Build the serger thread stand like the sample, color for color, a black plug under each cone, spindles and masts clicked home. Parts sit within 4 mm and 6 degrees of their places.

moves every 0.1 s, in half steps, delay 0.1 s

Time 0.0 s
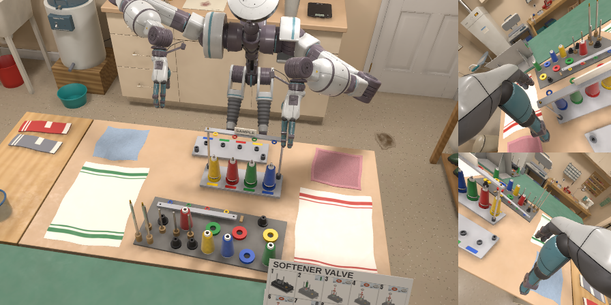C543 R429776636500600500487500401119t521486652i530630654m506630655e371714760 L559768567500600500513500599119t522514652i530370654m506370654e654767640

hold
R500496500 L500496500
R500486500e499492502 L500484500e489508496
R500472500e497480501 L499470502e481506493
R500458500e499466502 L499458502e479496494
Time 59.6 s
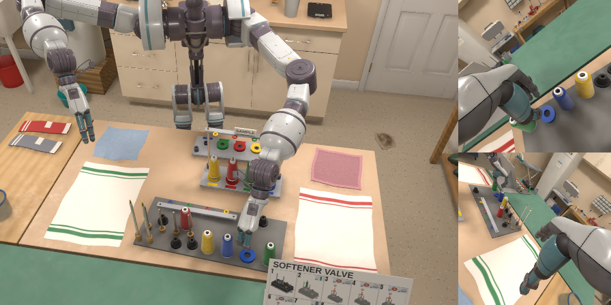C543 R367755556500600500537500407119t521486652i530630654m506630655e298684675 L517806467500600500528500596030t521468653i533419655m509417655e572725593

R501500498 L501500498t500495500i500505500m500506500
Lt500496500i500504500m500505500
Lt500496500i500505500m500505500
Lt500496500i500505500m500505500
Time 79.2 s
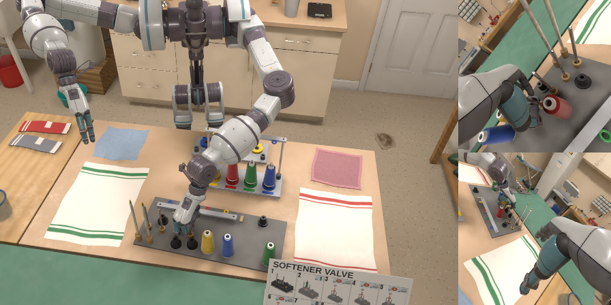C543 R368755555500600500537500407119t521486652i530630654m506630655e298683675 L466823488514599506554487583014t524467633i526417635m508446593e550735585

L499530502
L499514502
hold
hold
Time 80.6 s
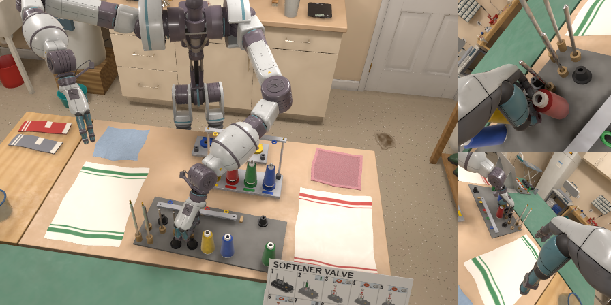C543 R368755555500600500537500407119t521486652i530630654m506630655e298683675 L466829488514599506554488583004t524461633i527427635m508446593e549738585

Lt500496500i500505500
Lt500496500i501505500
Lt500496500i501505500
Lt500499499i500501499
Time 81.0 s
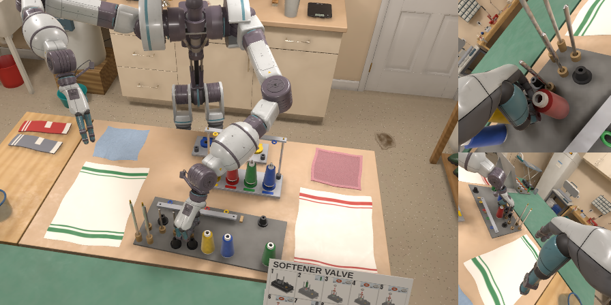C543 R368755555500600500537500407119t521486652i530630654m506630655e298683675 L466829488514599506554488583000t524458634i527432636m509446593e549738585

Lt500498498i500502498m500500497
L500502500t501496497i501504496m500501496
L500492500i501505497
L500478500t501495498i501506497m500500496
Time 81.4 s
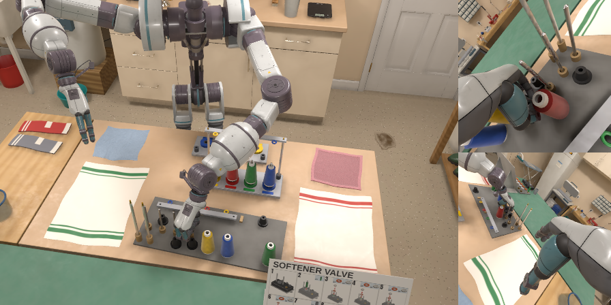C543 R368755555500600500537500407119t521486652i530630654m506630655e298683675 L466829488514599506554488583000t524457633i528432635m509446590e549738585

L500454500m500500496e509470499
L500434500500502500500m500500496e513458499
L501412503500504500500m500500496e517448500
L502396505500506500500m500500496e523446502
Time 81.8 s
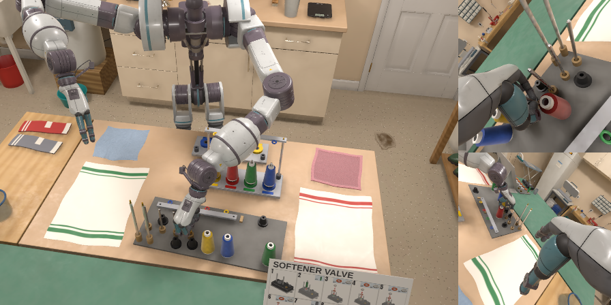C543 R368755555500600500537500407119t521486652i530630654m506630655e298683675 L466818488514599505555488583000t524457633i527432635m509446586e552730585

L504382506500512500500e524442505
L504384512502518501500m500500496e526446506
L507384516502522501500e529448509
L508386523502526501500e531452510
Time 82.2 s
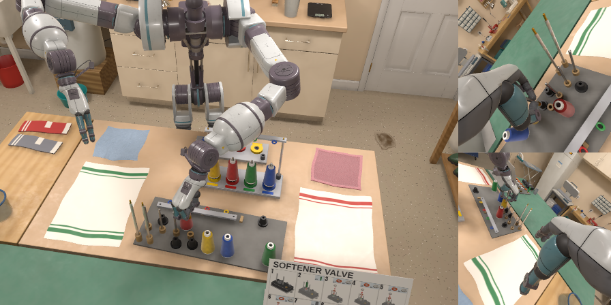C543 R368755555500600500537500407119t521486652i530630654m506630655e298684675 L466795490514599504563488577000t524457633i527432635m509446581e558719586

L512386530500528500500m500499498e535454514
L516390541501528498500e538456517
L523398552503530499500e547460523
L526406566502530501500e556466528
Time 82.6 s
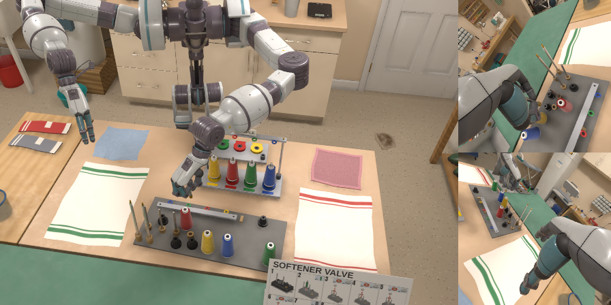C543 R368755555500600500537500407119t521486652i530630654m506630655e298683675 L469772497515599500577488563000t524457633i527432635m509445579e566709590

L532428581502530501500e565476536
L538446594502530501500e574484542
L543470603504530501500e579496546
L545492610504530500500e578506548
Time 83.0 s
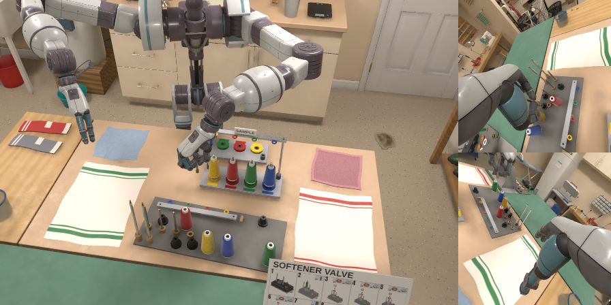C543 R368754555500600500537500407119t521486652i530630654m506630655e298683675 L475759512515599497587489548000t524457633i527432635m509445579e577705596

L545496610503530499500e576508553
L545498610503528499500e571510556
L544502612504528500500e568514557
L542504611504530500500e565514558
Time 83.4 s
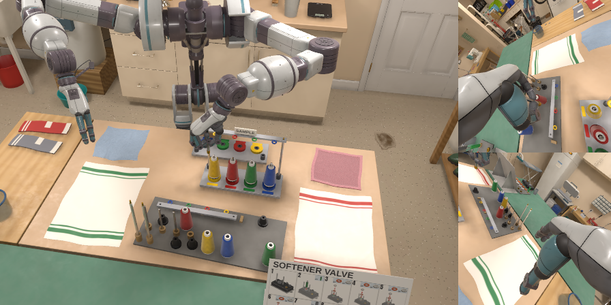C543 R368755555500600500537500407119t521486652i530630654m506630655e298684675 L485757537514599493596488526000t524457633i527432635m509445579e597707611

L542502611504530501500e563512559
L545500610504530501500e560512560
L547502611504530500500e557514563
L545500610503530499500e552512564
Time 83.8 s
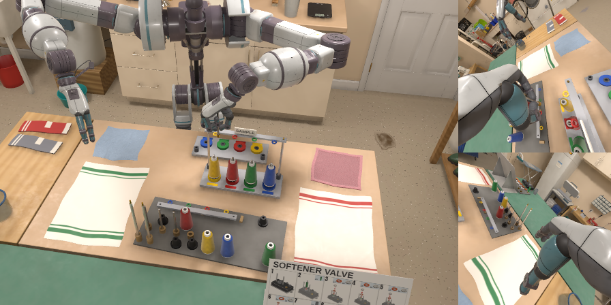C543 R368755555500600500537500407119t521486652i530630654m506630655e298684675 L493758557512599491599488508000t524457633i527432635m509445579e607709620

L543498609503530499500e549508567
L544506612504530500500e547512566
L543512609503530499500e546514570
L542530607503528499500e542522568
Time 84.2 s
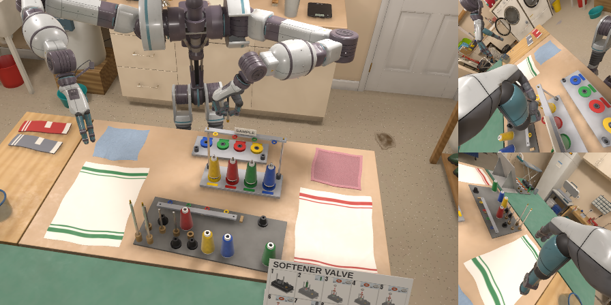C543 R368755555500600500537500407119t521486652i530630654m506630655e298683675 L502757579511599489598488487000t524457633i527432635m509445579e618711634

L538548594503528499500e535526563
L535574585504530500500e531534557
L529590569504530500500e522538543
L522602554503530499500e514542529
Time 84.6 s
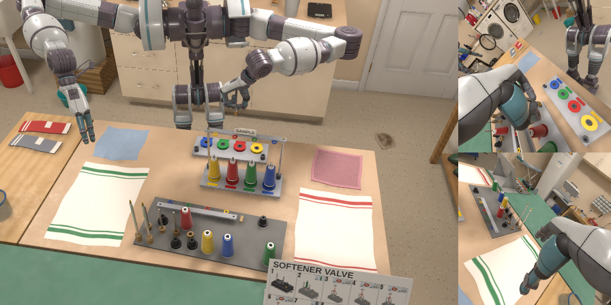C543 R368755555500600500537500407119t521486652i530630654m506630655e298683675 L510769601508599487592488464000t524457633i527432635m509445579e627718651

L516610541503530499500e507542516
L514612531503528499500e502542507
L509616525501524498500e496544499
L506616517500520500500e493544495
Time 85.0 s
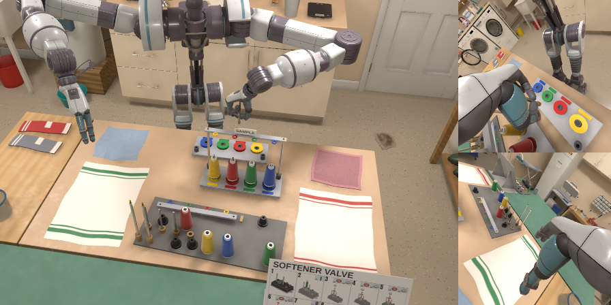C543 R368755555500600500537500407119t521486652i530630654m506630655e298683675 L513789609506599487584488448000t524457633i527432635m509445579e627725653

L504612512500516500500e492544493
L503608508500510500500e490542492
L502594505500506500500
L502564501
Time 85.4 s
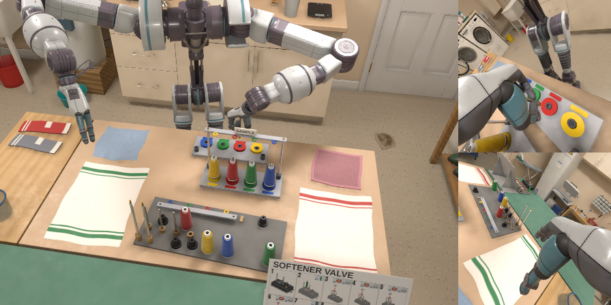C543 R368755555500600500537500407119t521486652i530630654m506630655e298683675 L514816611504599486577488438000t524457633i527432635m509445579e625736651

L499536502
L500514500
hold
hold
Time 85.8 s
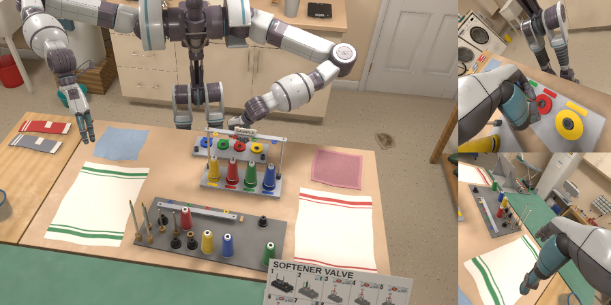C543 R368755555500600500537500407119t521486652i530630654m506630655e298683675 L514822611504599486577488437000t524457633i527432635m509445579e625739651

hold
hold
L499498502
L499496502
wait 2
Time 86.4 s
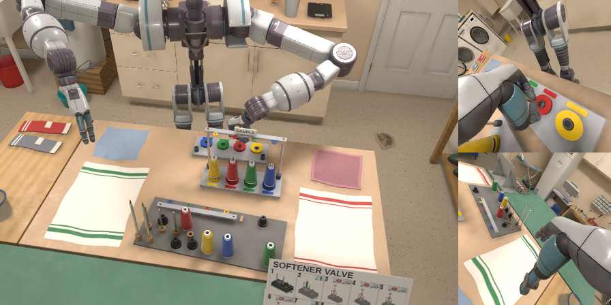C543 R368755555500600500537500407119t521486652i530630654m506630655e298683675 L514822612504599486577488437000t524457633i527432635m509445579e625738651

hold
L502504501
L503506503501500498500
L503506503
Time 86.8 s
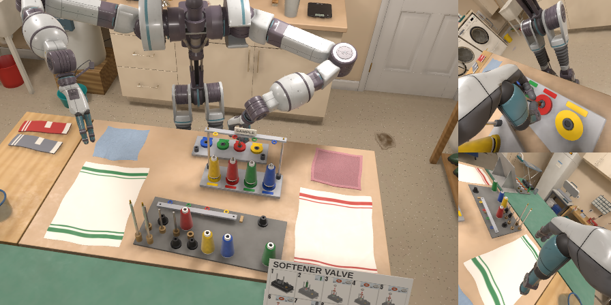C543 R368755555500600500537500407119t521486652i530630654m506630655e298683675 L515822612504599486577488437000t524457633i527432635m509445579e625738651

L501506503
L500508500
L500510500
L500510500
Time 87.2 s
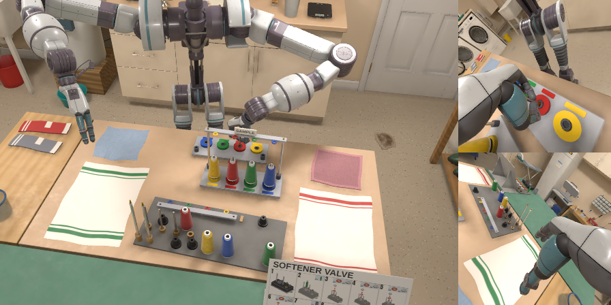C543 R368755555500600500537500407119t521486652i530630654m506630655e298683675 L515824612505599486577488437000t524457633i527432635m509445579e625739651

L500510500
hold
hold
hold
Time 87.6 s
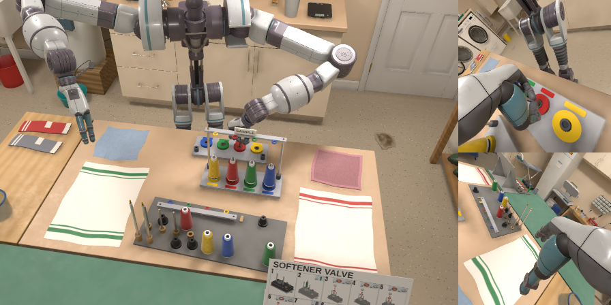C543 R368755555500600500537500407119t521486652i530630654m506630655e298683675 L515826612505599486577488437000t524457633i527432635m509445579e625740651

L500512500t500496499
L500526500
L500534500
L502536501i501504499m500499500
L504532500
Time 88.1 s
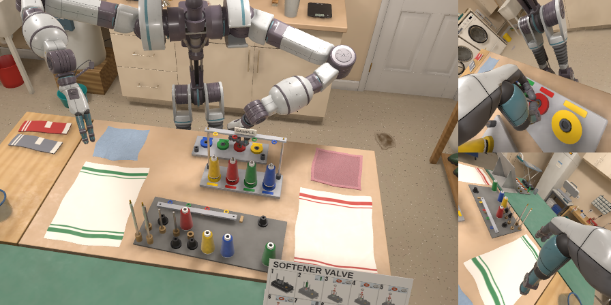C543 R367755555500600500537500407119t521486652i530630654m506630655e298684675 L514828612505599486577488437000t524458633i528434634m508445579e624741650

L504528500i500502500
L505516498e502500501
L505502498e504494501
L505492498
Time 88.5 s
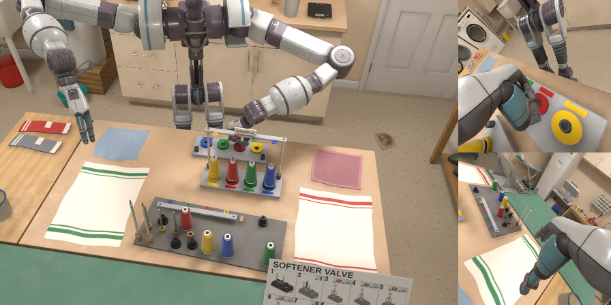C543 R367755556500600500537500407119t521486652i530630654m506630655e298684675 L514828612506599486577487437000t524459633i528434635m508444579e624741650

L504486500
L503486499
hold
Li501505497
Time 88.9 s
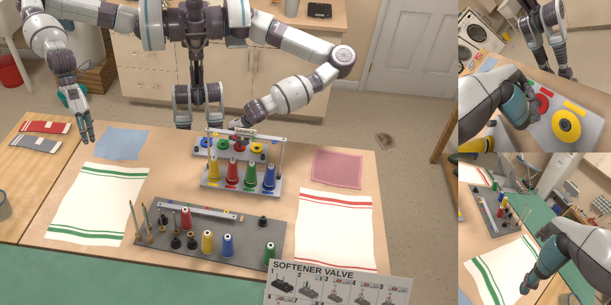C543 R368755555500600500537500407119t521486652i530630654m506630655e298683675 L515827612505599486577487437000t524457634i527432636m508443579e624740650

hold
hold
Ri499500500m500492500
Ri496500500m500468494
Ri493500499m501438471
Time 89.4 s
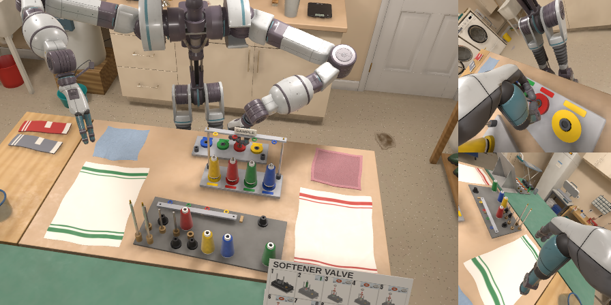C543 R368755555500600500537500407119t521486652i530630654m506629654e298683675 L515827612505599486577487437000t524457634i527432636m508443579e625740650

Ri493500499m502437445
hold
hold
Rm501497491
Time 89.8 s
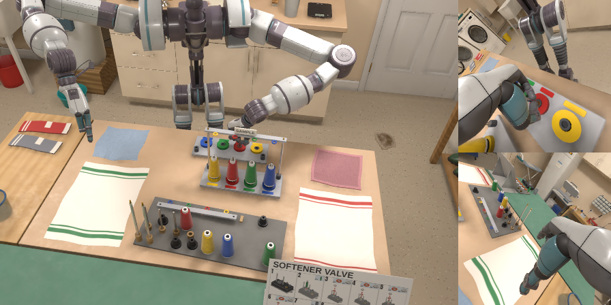C543 R368755555500600500537500407086t521486652i522629653m508556602e298683675 L515826612505599486577487437000t524457634i527432636m508443579e625740650

Rm501499493
hold
hold
Re494520500
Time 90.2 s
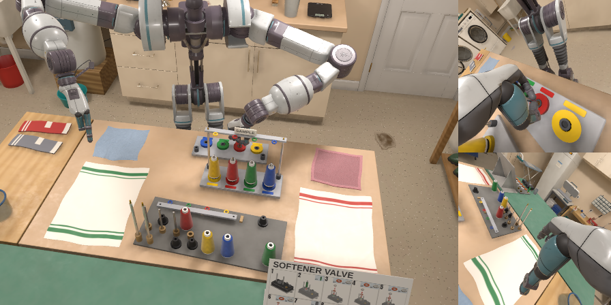C543 R368755555500600500537500407085t521486652i522629653m509555593e298683675 L515827612505599486577488437000t524457634i527432636m508443579e625740650

Re487540499
Re486552499 Lt500497498i501506496
R497500501e487552499
Re491548496
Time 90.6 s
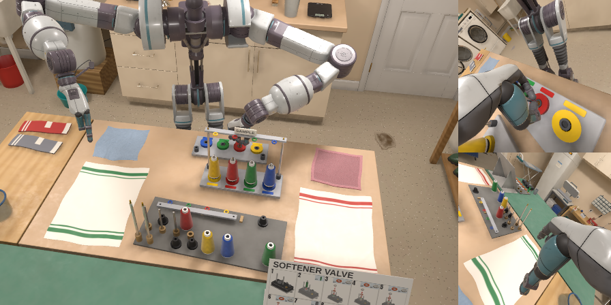C543 R367755555500600500537500407085t521486652i522629653m509555593e295693675 L515826612505599486577488437000t524457633i527432636m508444579e624740650

Re493540497
Re493538497
hold
hold
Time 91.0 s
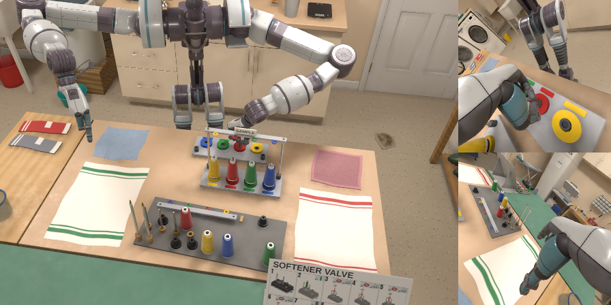C543 R367755555500600500537500407085t521486652i522629653m509555593e294699675 L515826612505599486577488437000t524457633i527432636m508444579e624740650

hold
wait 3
L500500500
hold
hold
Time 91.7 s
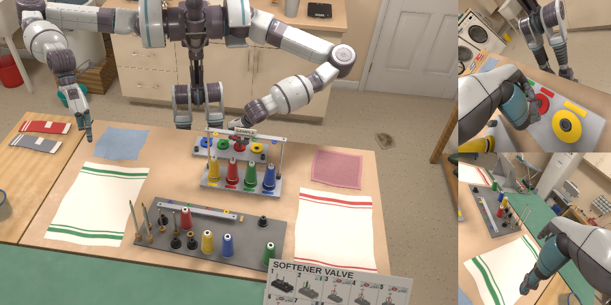C543 R368755555500600500537500407085t521486652i522629653m509555593e294700675 L515827612505599486577488437000t524458633i527433635m508444579e624740650

hold
L500500500t499497499
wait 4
R510506491t500503501i500490502 L502498501t500498499i501503498
R523514481t500506501i500487502 L502494501t500499500i500501500
R534524468t500509501i500485501 L500486500t500501500i500499500
R539528460501500503500t500510500i500488500 L500476500
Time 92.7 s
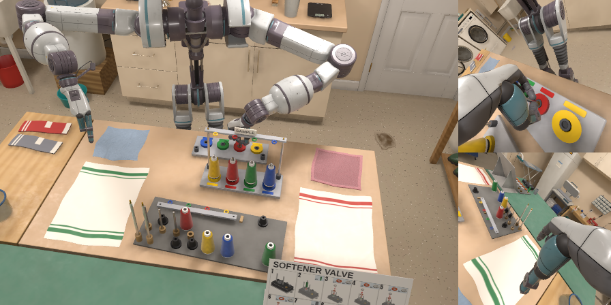C543 R370757553500600500537500407075t522491653i522618655m509555593e294709668 L515826612505599487577488437000t524458634i527432636m508444579e624740650

R545530457t500511500i500489500 L500470500t500501500i500498500
R553534452501498503500t500511500i500490496e531634405 L500448500t500502500
R562540445502498505500t500511500i501490491e545620397 L503422499t500505500i499495500
R572544438502496505500t500510500i502490486 L503400499t500508499i498490500m500502506
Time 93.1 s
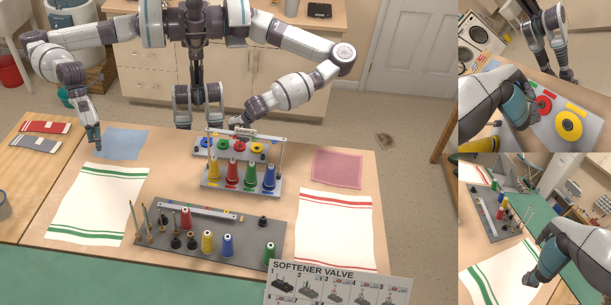C543 R380763543499600501538501408054t522504653i522603652m509555593e299737649 L515817612505599486577487437002t524460634i527430636m508444579e626735652

R578546432502496505500t500510494i502491485 L501390498t500509500i498488500m500500507
R579552430502496505500t501511487i502491490 L510392495502494501500t500505500m500500510e512456513
R580550428502498507500t502510483i502491495 L526394489502486501500t500501500m500500508e518454531
R579550430502498507500t502509486i501491499 L541412482502476501500t500498500m500501506e523460550
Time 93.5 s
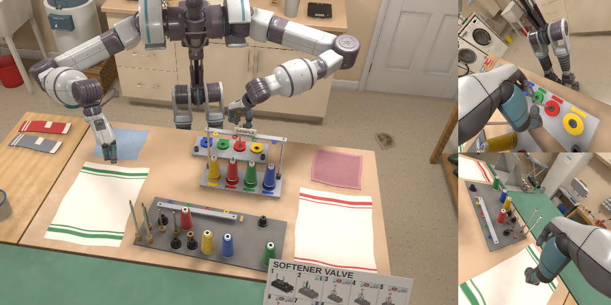C543 R394772531496600503540505409036t522517648i524591636m509555593e310752632 L515798612505599486578487438016t524468634i526419636m508444586e627729653

R581546431502498505500t501509492i501495500e587562416 L551434479504466501500
R580550433502496505500t500509497i500497500 L556456479506460502500
R579552430500496506500t500505500 L556464477504458501500m500500501
R578550427500498506500t500503501i501492497m500500498 L557468475501460503500
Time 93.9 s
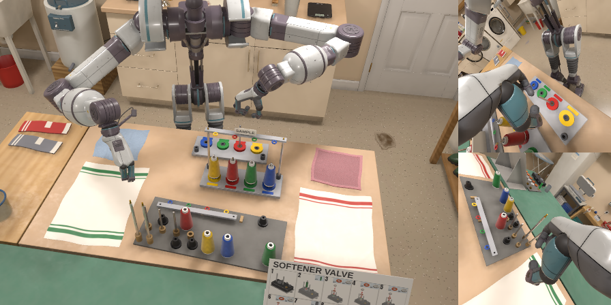C543 R411782517493600506542509410020t524528634i526583635m509555593e328765614 L525783608507599489589489456015t524467634i526418636m508445592e632722665

R577552429502498505500t500499499i500499500m499500500 L557472475503460503500
R574550432500496504500t500502499i500502501m500500501 L557474475503460503500
R573548434499498504500t500503499m500500501 L559474476501460503500
R560540446 L559474476501458503500
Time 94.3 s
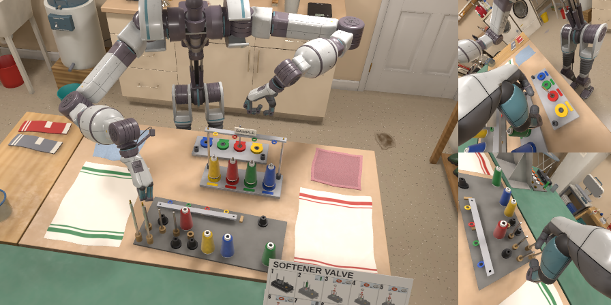C543 R428793501488599508543512411016t524531633i526582635m508555593e350772598 L538776602507600494599492487014t524467634i526418636m508445593e636720682

R541528462499500502500 L559476476501458503500
R519516479 L558476478501460503500
R506506491 L558476478501460503500
L558476478501460503500
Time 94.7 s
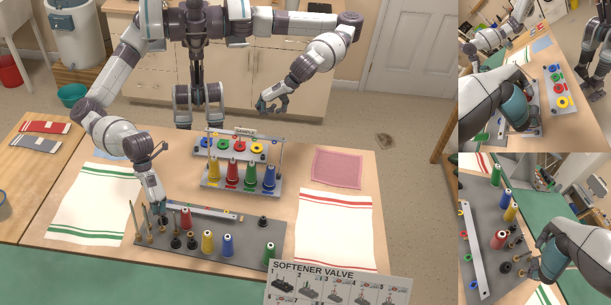C543 R436798494487599508543513411014t524534633i526583636m509555593e357772594 L549772598506600497599494513014t524467634i526418636m508445593e637719690

L559476476499460502500
L559476476499460502500
L561478477499460502500
L561478477499460502500
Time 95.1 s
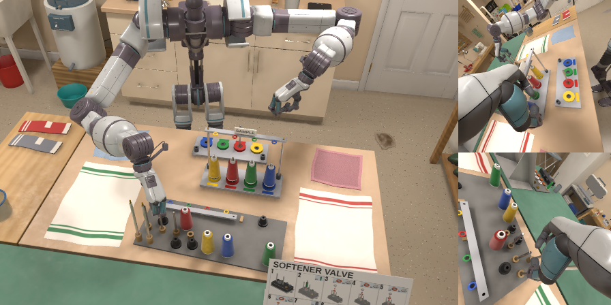C543 R436798494487599508543513411014t524534633i526583636m509555593e357772594 L561767593505600500591496541014t524467634i526418636m508445593e637718700

L558476478499460504500
R500500500 L558476478499460504500
L558478478499460504500
L566476474499460502500
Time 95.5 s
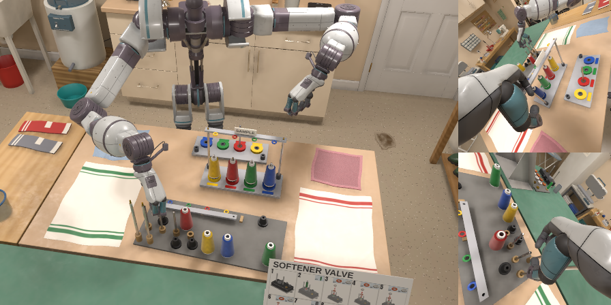C543 R436798494487599508543513411014t524534633i526583636m509555593e357773594 L575761588501600501573499568014t524467634i526418636m508445593e637718708

L574472471499462502500
L566472474497474501500
L551480479498486499500
L530488488
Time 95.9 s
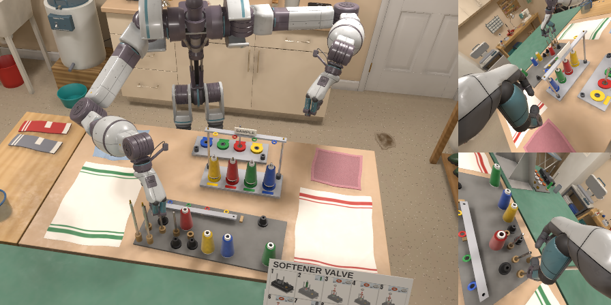C543 R436798494487599508543513411014t524534633i526583636m509555593e357773594 L589756583499600500556500583014t524467634i526418636m508445593e636717710

hold
hold
L500500500
hold
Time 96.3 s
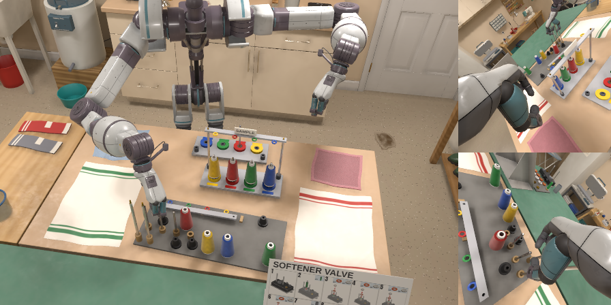C543 R436798494487599508543513411014t524534633i526583636m509555593e357773594 L591755582500600500555500584014t524467634i526418636m508445593e636717710

R500502500 L500500500
R503512499
R505528498
R508554497498498499500
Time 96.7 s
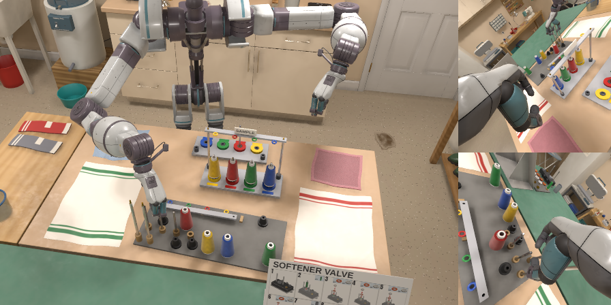C543 R436800494487599508543513411014t524534633i526583636m509555593e357773595 L591755582500600500555500583014t524467634i526418636m508445593e636717710

R508576497
R505592498
R503592499500500500500
R500584500e502524516
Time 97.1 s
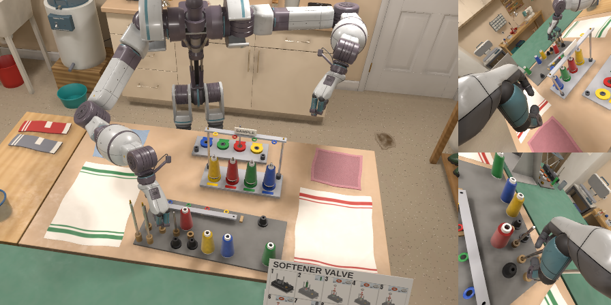C543 R438815493487599507544512411014t524534633i526583636m509555593e359779597 L591755582500600500555500583014t524467634i526418636m508445593e636717710

R499568502
R498544499
R500530500
R500514500
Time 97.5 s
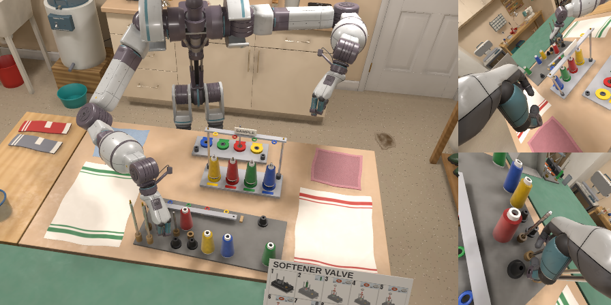C543 R438828493487599507544512411014t524534633i526583636m509555593e360783600 L591755582500600500555500583014t524467634i526418636m508445593e636717710

hold
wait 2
Ri500499500
Rt500504500i500496500
Rt500505500i500495500
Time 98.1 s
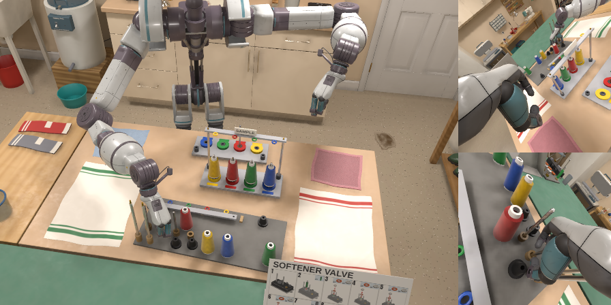C543 R438829493487599507544512411014t524534633i526583636m509555593e360784600 L591755582500600500555500583014t524467634i526418636m508445593e636717710

Ri500495500
Ri501495500
Ri501495500
Rt500501500i501495500
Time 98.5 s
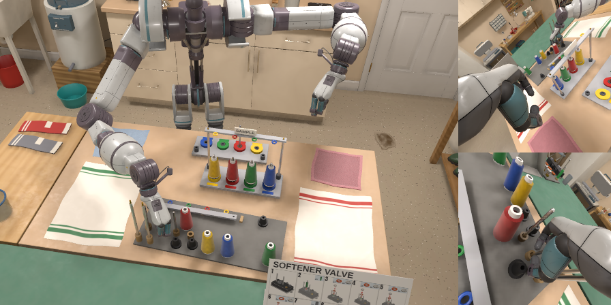C543 R438829493487599507544512411007t524539633i526577636m509555593e360784600 L591755582500600500555500583014t524467634i526418636m508445593e636717710

Rt500503500i500495500
Rt500504500i500495500
Rt500499500i500495500
Ri501494500
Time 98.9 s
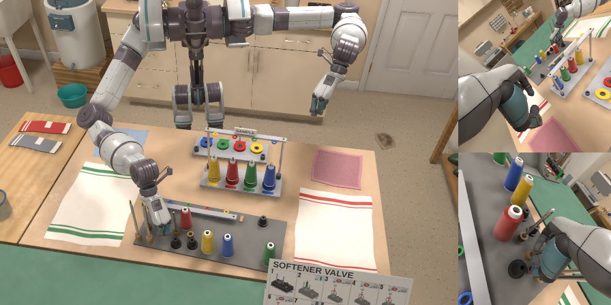C543 R438829493487599507544512411002t524541634i527571636m509555593e360784600 L591755582500600500555500583014t524467634i526418636m508445593e636717710

Rt500502499i500499499m500500499
Rt501506498i501497498m500500497
Rt501509497i501496497m500499496
Rt501507498m500500496
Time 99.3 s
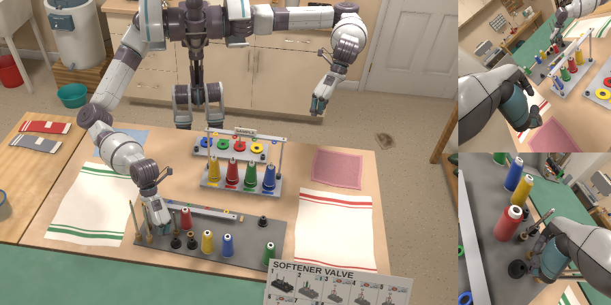C543 R438829493487599507544512411000t524541633i528567635m509555592e360784600 L591755582500600500555500583014t524467634i526418636m508445593e636717710

R500490500m500500496
R502476501i501495498m500500496
R500454500m500500496
R499434502500498500500m500500496
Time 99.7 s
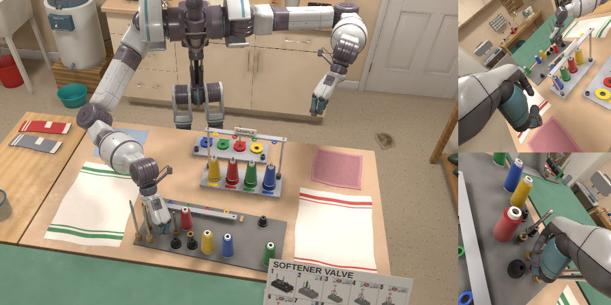C543 R438827493487599507544512411000t524542633i528567635m509554587e359783600 L591755582500600500555500583014t524467634i526418636m508445593e636717710

R500414506500492500500
R500398515500486500500m500500496
R501392526500476500500
R499396540500468500500
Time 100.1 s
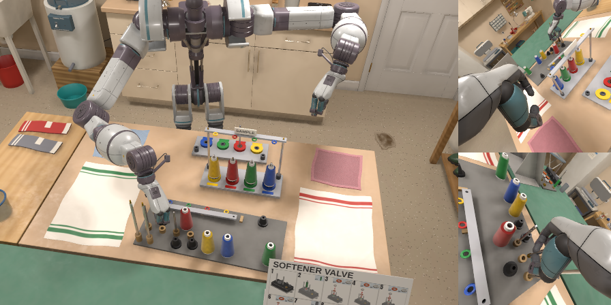C543 R438808495487599505550511414000t524542634i528567636m509555581e356775597 L591755582500600500555500583014t524467634i526418636m508445593e636717710

R500408556502462501500m500501498
R498422570502460501500e458466507
R498440583503460499500
R498458594503460499500
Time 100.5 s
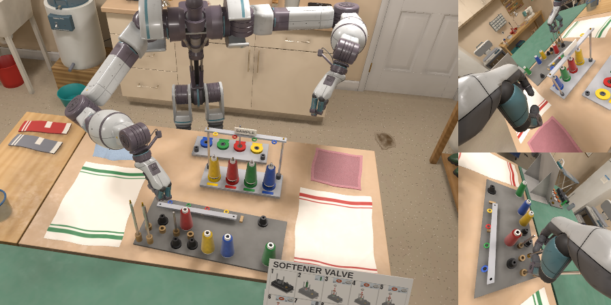C543 R438790507485599501571511431000t524542634i528567636m509555579e347769599 L591755582500600500555500583014t524467634i526418636m508445593e636717710

R499476601503460499500
R498488603503458499500
R500498605504458500500
R504502605504460501500
